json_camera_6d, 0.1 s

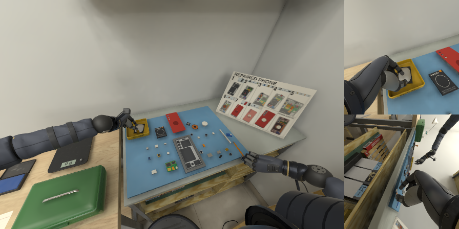R 374 216 580, -18 -14 97, -98 10 -17, 7, tips 15 31 125, 15 62 125, 6 44 75, -10 40 66, -22 39 60. L -210 69 663, 45 55 71, 31 65 -70, 6, tips 15 -32 125, 16 -62 126, 7 -44 74, -10 -40 66, -21 -39 59. Base. Camera 1459, 0 -73 -68
{"right": {"position": [0.374, 0.216, 0.580], "rotation": [0.075, 0.986, 0.151, -0.981, 0.100, -0.167], "gripper": 0.007, "thumb": [0.015, 0.031, 0.125], "index": [0.015, 0.062, 0.125], "middle": [0.006, 0.044, 0.075], "ring": [-0.010, 0.040, 0.066], "little": [-0.022, 0.039, 0.060]}, "left": {"position": [-0.210, 0.069, 0.663], "rotation": [0.839, -0.532, -0.117, 0.312, 0.646, -0.697], "gripper": 0.006, "thumb": [0.015, -0.032, 0.125], "index": [0.016, -0.062, 0.126], "middle": [0.007, -0.044, 0.074], "ring": [-0.010, -0.040, 0.066], "little": [-0.021, -0.039, 0.059]}, "base": [0.000, 0.000, 0.000]}

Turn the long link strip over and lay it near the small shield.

{"right": {"position": [0.374, 0.221, 0.585], "rotation": [0.075, 0.986, 0.152, -0.981, 0.100, -0.167], "gripper": 0.007, "thumb": [0.015, 0.031, 0.124], "index": [0.015, 0.063, 0.125], "middle": [0.006, 0.044, 0.075], "ring": [-0.010, 0.041, 0.066], "little": [-0.021, 0.039, 0.060]}, "left": {"position": [-0.210, 0.069, 0.663], "rotation": [0.839, -0.532, -0.117, 0.312, 0.645, -0.697], "gripper": 0.005, "thumb": [0.015, -0.032, 0.125], "index": [0.016, -0.061, 0.125], "middle": [0.007, -0.044, 0.075], "ring": [-0.010, -0.040, 0.066], "little": [-0.021, -0.039, 0.059]}, "base": [0.000, 0.000, 0.000]}
